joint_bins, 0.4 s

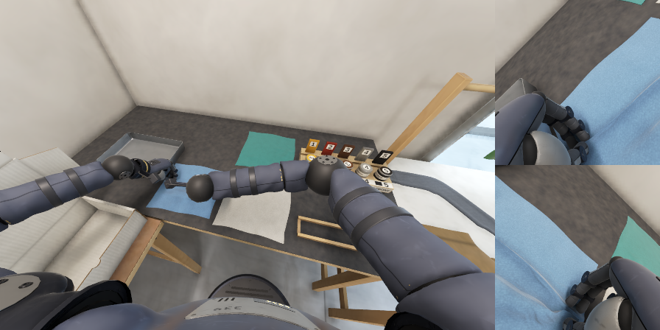R joints 71 -8 -101 88 -145 90 -76, 451 158 876, 1 0 -100, 100 -4 1, 12, tips 15 34 124, 23 61 126, 6 61 126, -10 41 65, -22 39 59. L joints 39 77 -61 109 58 -37 24, 492 357 874, 1 -1 -100, -96 29 -2, 0, tips 17 -46 120, 24 -60 125, 6 -57 124, -10 -43 57, -22 -42 51. Torso joints 728. Base. Head 5 50. Camera 125 6 1436, 64 6 -76, 9 -100 0

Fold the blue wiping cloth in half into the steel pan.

128 128 128 128 128 128 128 31 128 128 128 128 128 128 128 128 128 128 128 128 128 128 128 130 125 129 126 129 126 126 102 127 151 132 129 114 130 128 114 130 128 129 134 128 129 134 128 128 128 128 128 128
